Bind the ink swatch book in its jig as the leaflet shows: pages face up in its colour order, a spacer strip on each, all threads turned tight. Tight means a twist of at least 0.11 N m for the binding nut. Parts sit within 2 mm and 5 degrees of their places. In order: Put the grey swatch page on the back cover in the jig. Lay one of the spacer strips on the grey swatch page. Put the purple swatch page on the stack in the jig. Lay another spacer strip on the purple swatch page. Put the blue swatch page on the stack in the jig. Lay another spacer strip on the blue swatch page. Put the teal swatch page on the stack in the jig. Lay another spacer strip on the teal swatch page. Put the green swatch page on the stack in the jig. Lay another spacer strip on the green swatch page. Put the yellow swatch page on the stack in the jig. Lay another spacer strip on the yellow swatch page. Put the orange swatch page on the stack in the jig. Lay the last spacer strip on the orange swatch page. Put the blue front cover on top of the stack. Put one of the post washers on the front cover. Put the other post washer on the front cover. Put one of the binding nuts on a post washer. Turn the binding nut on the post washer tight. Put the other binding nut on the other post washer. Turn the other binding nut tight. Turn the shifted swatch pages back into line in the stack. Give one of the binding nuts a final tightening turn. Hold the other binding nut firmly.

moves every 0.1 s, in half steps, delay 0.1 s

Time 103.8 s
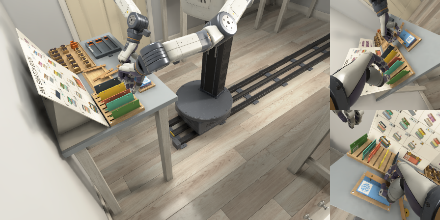C546 R451648460519597485418507444004t519532607i520558608m506545563r490543556l478542551e429576555 L458628410468594492553511416013t515467624i523439625m506439625r490460566l478461560e542594446

R501514502
R499520503
R498518501
hold
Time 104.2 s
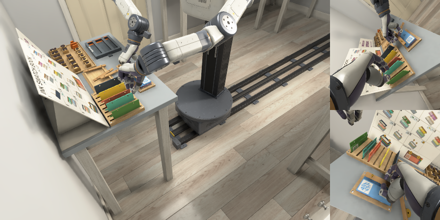C546 R451651461518597484418506444004t519532607i520558608m506545563r490543556l478542551e429578555 L458628410468594492553511416013t515467624i523439625m506439625r490460566l478461560e542594446

hold
hold
Rt500506497i500494497 L484510532t500501500
Rt500502499i500498499 L466520561499498498500t501496499i500502499m500502499r500500499l501500499
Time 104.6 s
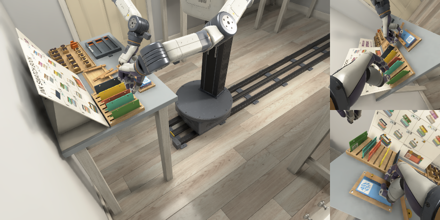C546 R451651461518597484418506444004t519532607i519558608m506545563r490543556l478542551e429578555 L457628412468594492553511416013t515467624i523439625m506439625r490460566l478461560e542595446

R500502500t500499500i500501500 L461532568t500501500i501500500m501500500r500499500
R500498500t500497500i500503500 L467538552t501496499i500502499m500502499r500500499
R498484501t500494500i500506500 L477548528t501491498i499504499m500504499r500500497l500500498
R495464504500498500500t499495501i499508500m500499505r500499502l501498502e496474511 L489550509t501486496i499506498m500506498r500500497l500500497
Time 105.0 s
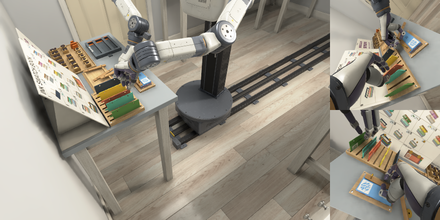C546 R451650461518597484418506444009t519529607i519561608m506545563r490543556l478542551e429578555 L450636423469595491554510417006t516463623i523442624m506441624r490460564l479461559e542604448

R491444515496488500500t499497499m500500506r500498507l500499503e486464533 L496534500i499505499m500505498r500500497l501500497
R492432526490474498500t499500499i499503500m500500506l500499504e474464560 Lt499509503i501496502m500496502r500500502l500500502
R489432543487460495500i499501500m500500506r500499503l500499503 Li501495502r500500502l500500502
R486438550483448497500i499500500r500500502l501498504
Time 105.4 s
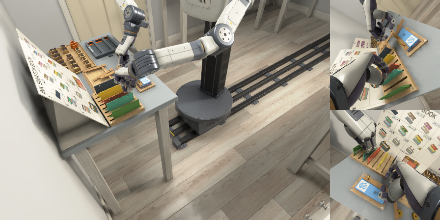C546 R450638465522596482428504431014t518527607i518567608m506544571r490541563l478540555e424571566 L450641423469595491554510417007t515463624i524441625m506441625r490460564l479461558e541605449

R484446556480442496500m500500503r500500502 Lr500500502l500500501
R484446556480440496500l501499503 Lt500501500
R485446553482444495500m500500501r500500502
R485448549482446495500
